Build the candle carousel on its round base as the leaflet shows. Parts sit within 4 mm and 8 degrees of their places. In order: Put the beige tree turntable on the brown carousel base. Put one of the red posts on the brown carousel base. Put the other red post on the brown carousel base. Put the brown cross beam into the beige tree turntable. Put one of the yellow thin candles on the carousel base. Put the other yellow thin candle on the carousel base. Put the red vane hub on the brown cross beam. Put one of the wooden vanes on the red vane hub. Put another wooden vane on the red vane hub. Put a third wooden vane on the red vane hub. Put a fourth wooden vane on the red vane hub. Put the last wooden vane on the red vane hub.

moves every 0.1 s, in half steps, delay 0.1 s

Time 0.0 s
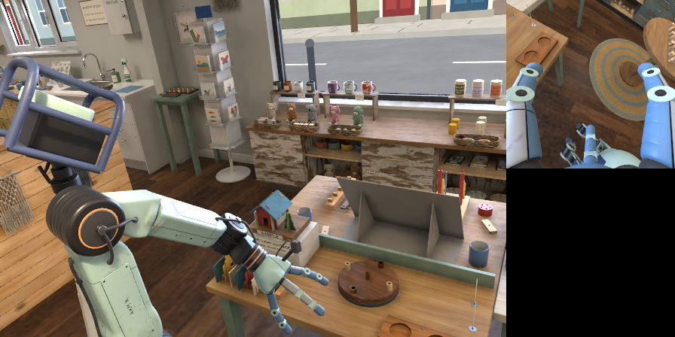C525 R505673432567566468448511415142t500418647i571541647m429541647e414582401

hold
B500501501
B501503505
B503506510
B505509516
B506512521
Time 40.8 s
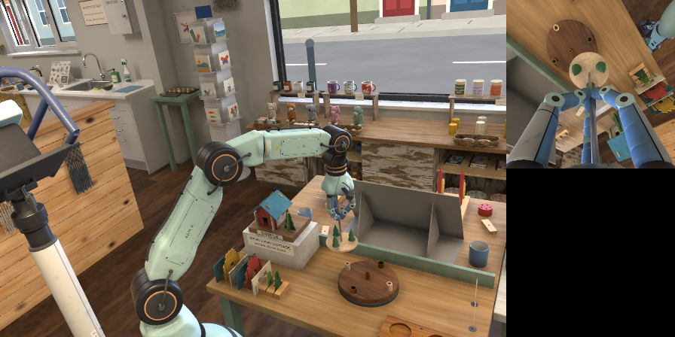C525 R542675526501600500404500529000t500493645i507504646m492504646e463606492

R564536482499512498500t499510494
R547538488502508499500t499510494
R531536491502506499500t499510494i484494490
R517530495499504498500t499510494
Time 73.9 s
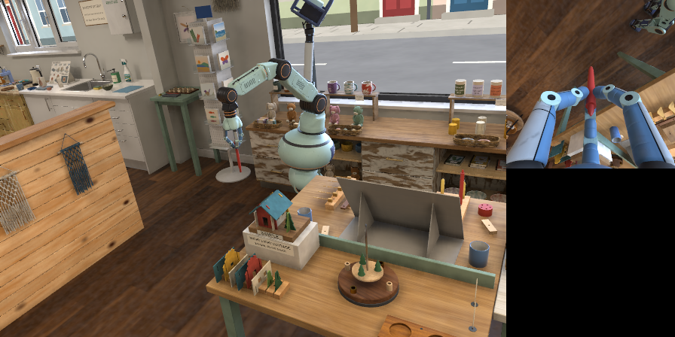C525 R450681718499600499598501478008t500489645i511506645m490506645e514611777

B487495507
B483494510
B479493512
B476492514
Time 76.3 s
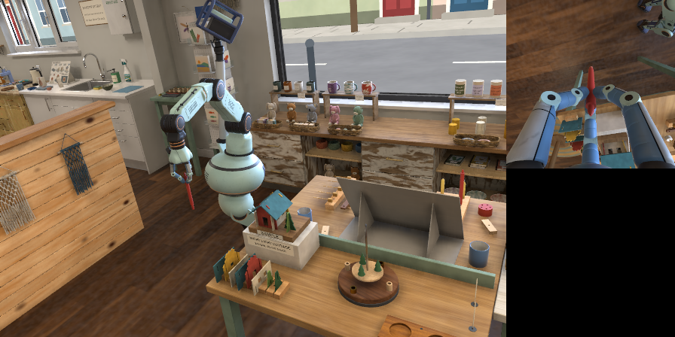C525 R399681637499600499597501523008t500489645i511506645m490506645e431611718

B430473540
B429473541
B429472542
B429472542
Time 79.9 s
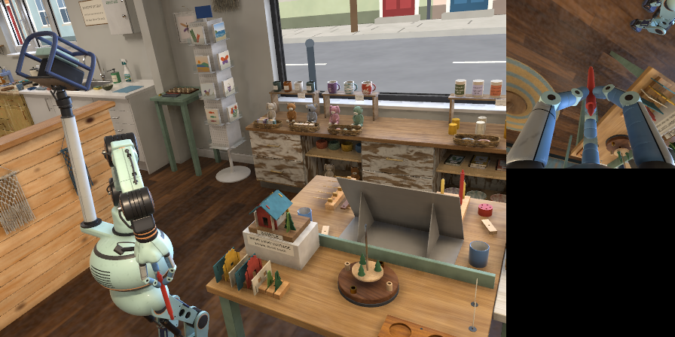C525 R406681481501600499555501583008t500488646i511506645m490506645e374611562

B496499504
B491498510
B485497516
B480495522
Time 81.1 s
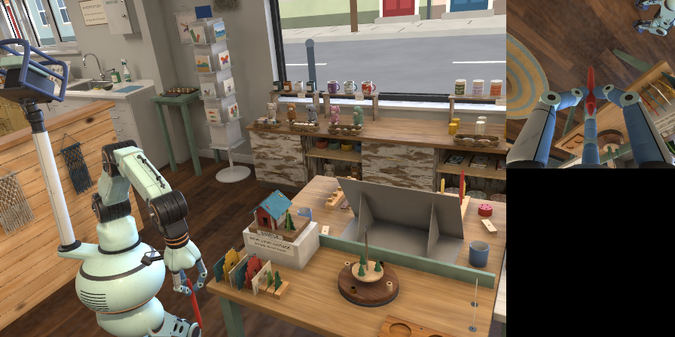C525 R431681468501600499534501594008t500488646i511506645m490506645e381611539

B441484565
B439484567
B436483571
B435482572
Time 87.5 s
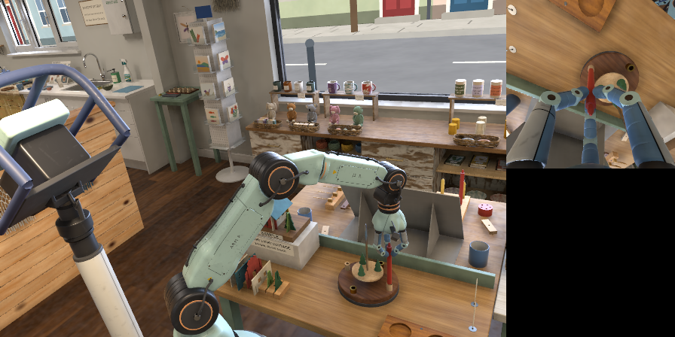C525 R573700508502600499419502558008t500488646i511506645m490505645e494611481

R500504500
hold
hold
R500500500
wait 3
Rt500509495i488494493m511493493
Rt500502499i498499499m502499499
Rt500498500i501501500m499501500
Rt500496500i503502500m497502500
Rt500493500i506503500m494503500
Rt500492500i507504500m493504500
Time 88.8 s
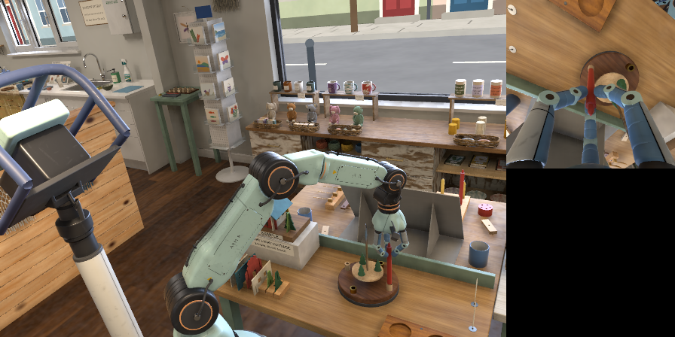C525 R573700508502600499419502558013t500486646i513507646m488507646e494611481

Rt500495501i505503501m495503501
hold
hold
hold
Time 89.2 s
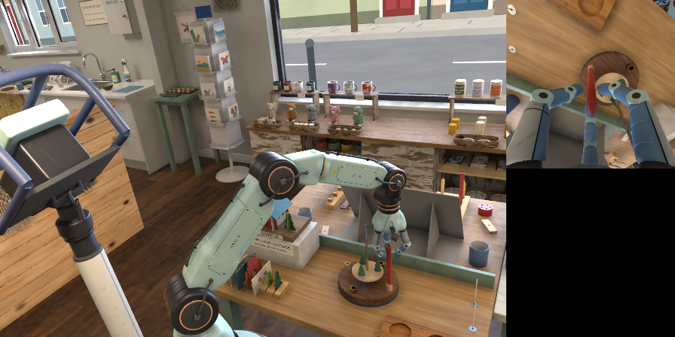C525 R573700508502600499419502558026t500479646i519511646m482510646e494611481

hold
R500488500
R500474500t500499500
R500458500
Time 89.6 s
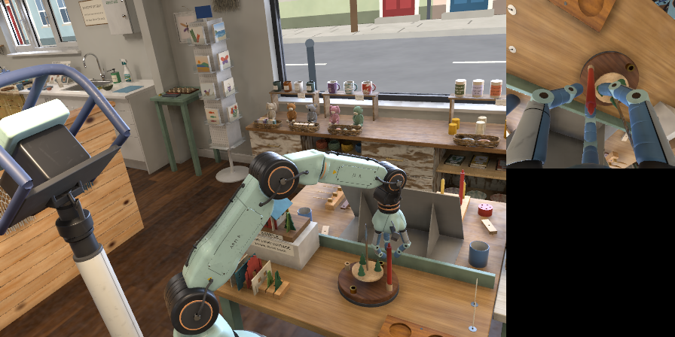C525 R573699508502600499419502558027t500479647i519511646m481510646e494611480

R498444501m499501500
R489438505500498500500
R480438513503494501500
R456440528504490500500
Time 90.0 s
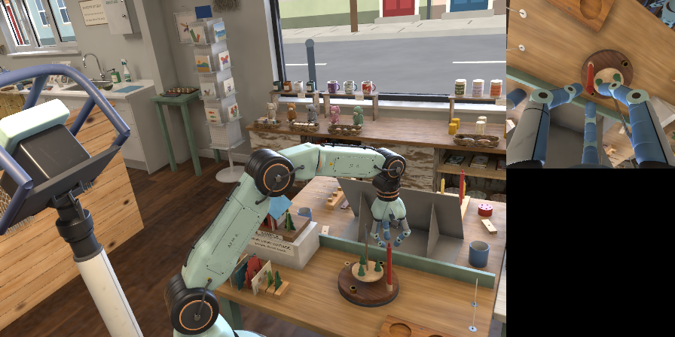C525 R572690508502600500418502558028t500478647i519511646m481511647e491608479

R433444541505488502500
R414450549507486501500
R410460553507482501500
R407468557508480503500
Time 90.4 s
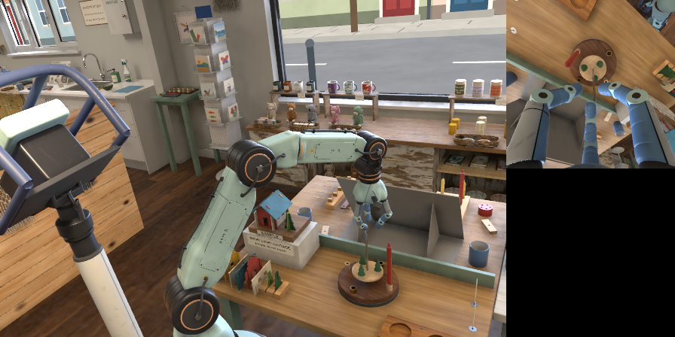C525 R558676517502600504414499550029t500478647i519511646m480511647e479600480

R407474557510480502500
R407478557512478501500
R404480556512478501500
R405482557511476500500
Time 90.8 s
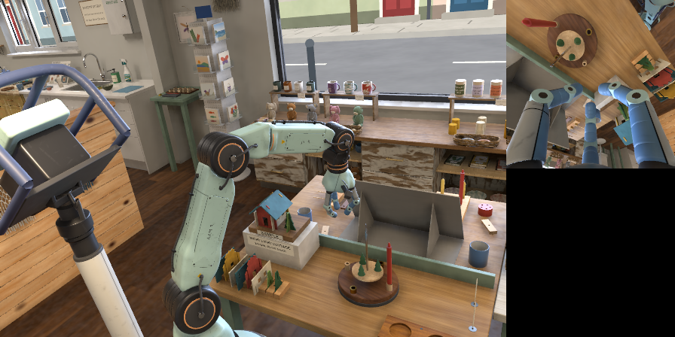C525 R538670529500599511407496536029t500478647i519511646m480511647e464592479

R405486557511476500500
R405490557513476499500
R404492556513474499500
R403494558513474499500
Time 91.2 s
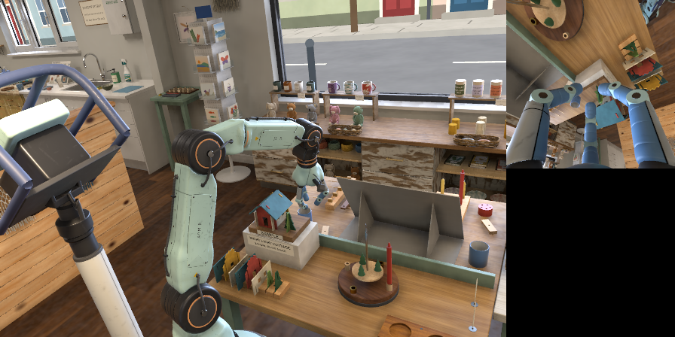C525 R519667540499598518402495520029t500478647i519511646m480511647e450588478

R405498557514474498500
R405500557514474498500
R405500557514474496500
R405502557515474495500
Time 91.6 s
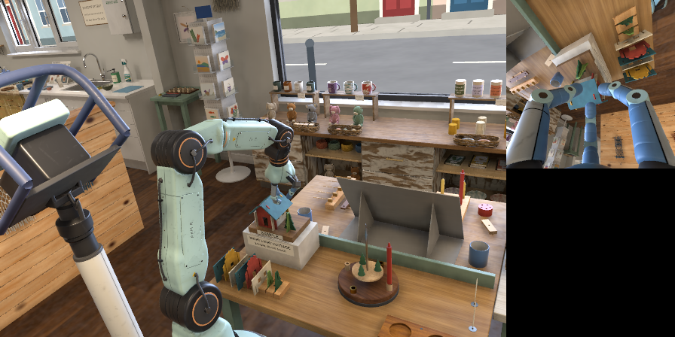C525 R495666555497596528400497498029t500478647i519511646m480511647e440586475

R403504558515474495500
R404506556515474494500
R405508557515476494500
R403510558515476494500
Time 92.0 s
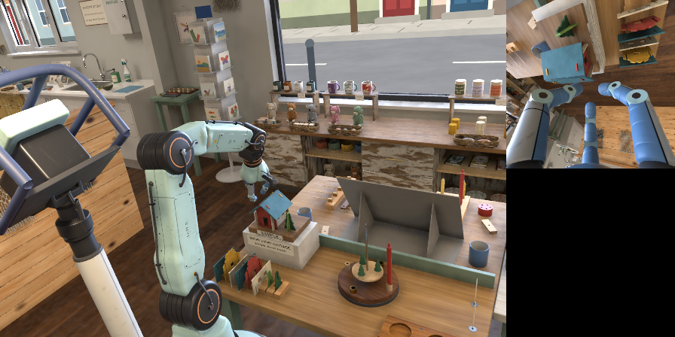C525 R474667567495593537402503478029t500478647i519511646m480511647e433585474

R403512558514476492500
R403514558514478492500
R404516560515478494500
R406518559513480494500
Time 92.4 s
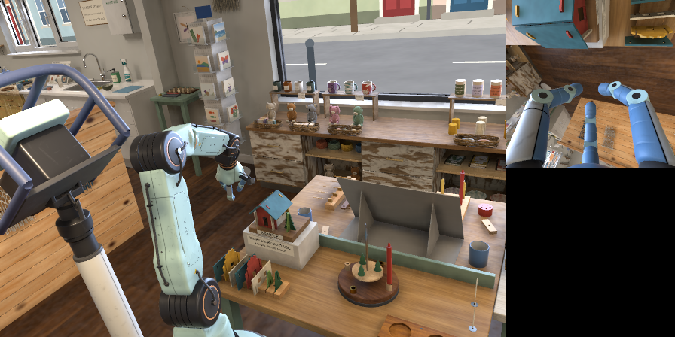C525 R452669580494589545408512462029t500478647i519511646m480511647e429585475

R408520558512482492500
R405522557512482492500
R403522558512482492500
R408526558512484492500
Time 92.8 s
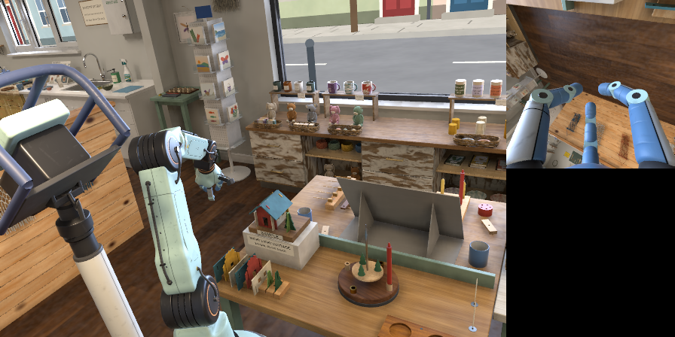C525 R431673593492586551416521451029t500478647i519511646m480511647e425587481

R411526557510486493500
R423524549507490497500
R436522539505492498500
R458516528505496498500
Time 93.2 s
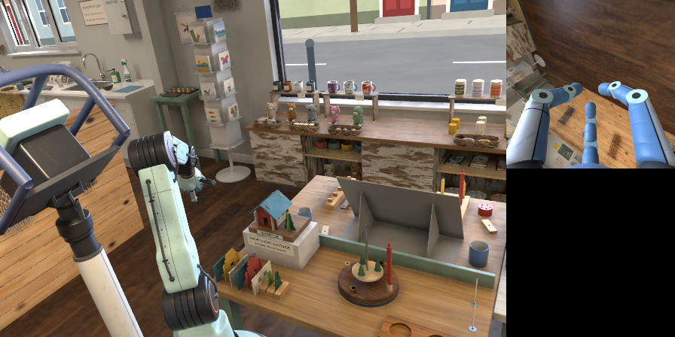C525 R414677603491583555422528444029t500478647i519511646m480511647e421592490

R472512517504498498500
R486504508
hold
hold
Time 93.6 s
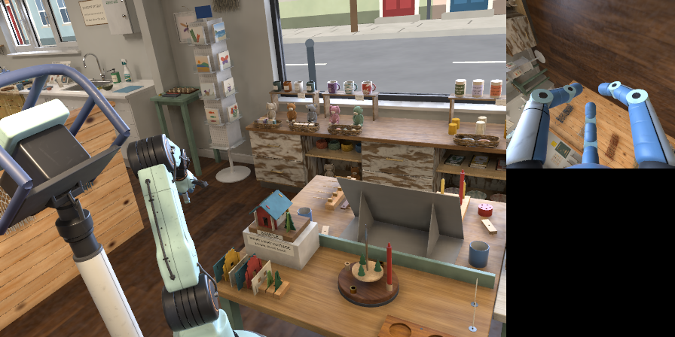C525 R405680608490581557424531443029t500478647i519511646m480511647e418594494

hold
hold
hold
B506502497
B516505493
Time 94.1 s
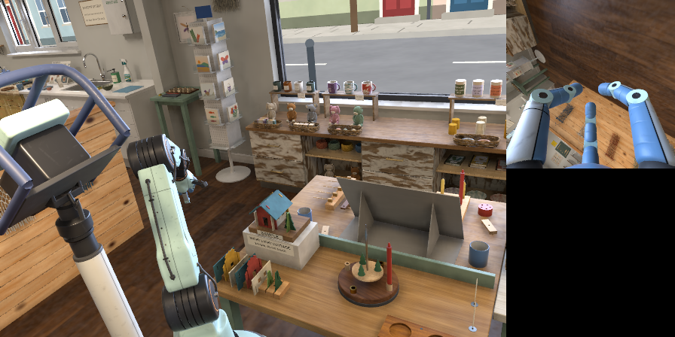C525 R405680608490581557424531443029t500478647i519511646m480511647e418594494

B527508488
B537510483
B546513479
B553515475
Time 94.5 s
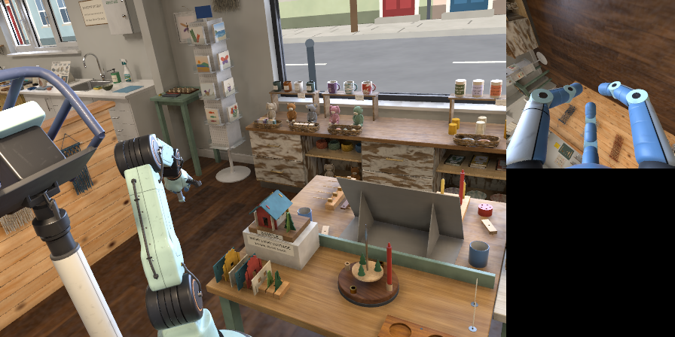C525 R399680613492581558422531446029t500478647i519511646m480511647e409594497

B559516473
B562517472
R499502503 B563518471
B562517471
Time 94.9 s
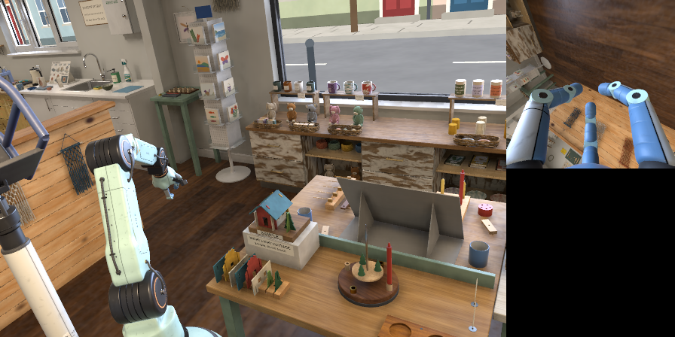C525 R386680622497581558417531453029t500478647i519511646m480511647e388594505

B559516472
B554515475
B548513478
B539511482
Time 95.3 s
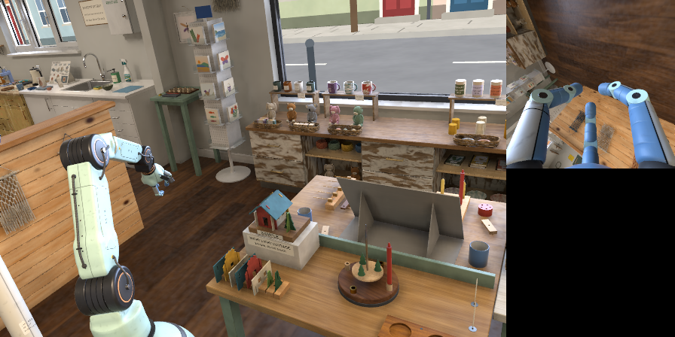C525 R374681632502581558414531460029t500478647i519511646m480511647e366594516

B529509487
B519506491
B508502496
B502499498
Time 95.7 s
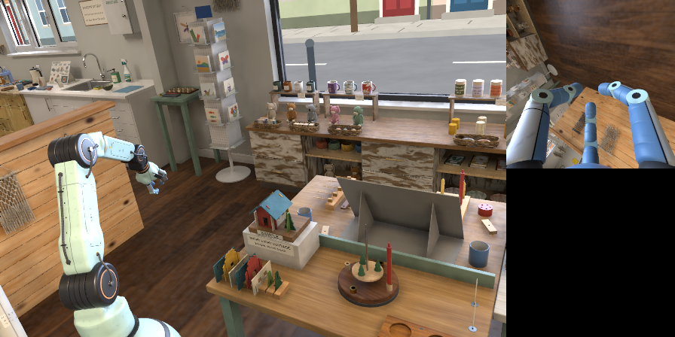C525 R369681637504581558412531463029t500478647i519511646m480511647e355594522

B503498498
B507496495
B511495493
B515493491
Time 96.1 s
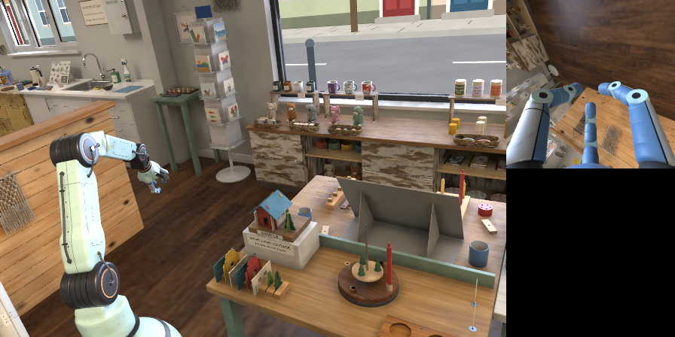C525 R371680639505581558412531464029t500478647i519511646m480511647e355594524

B518491489
B521489487
B523488485
B526486483
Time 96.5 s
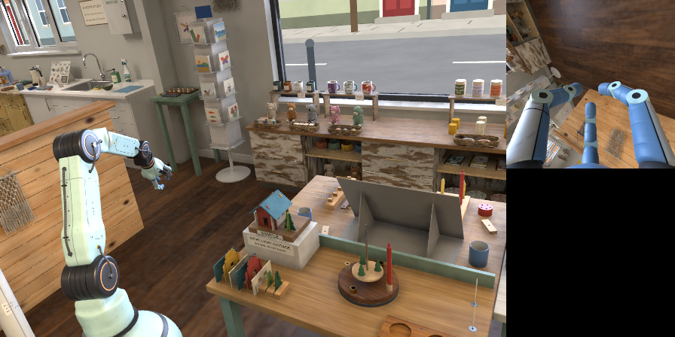C525 R373680646507581558411531467029t500478647i519511646m480511647e354594532

B529485481
B532483479
B535481478
B538480476
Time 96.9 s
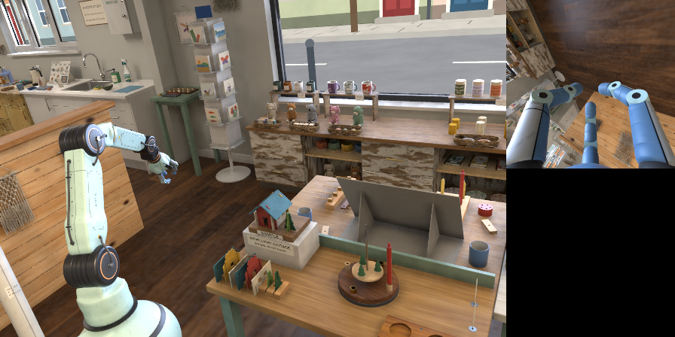C525 R379680660510581557409531473029t500478647i519511646m480511647e353594545

B540479474
B542477472
B544475471
B547474470
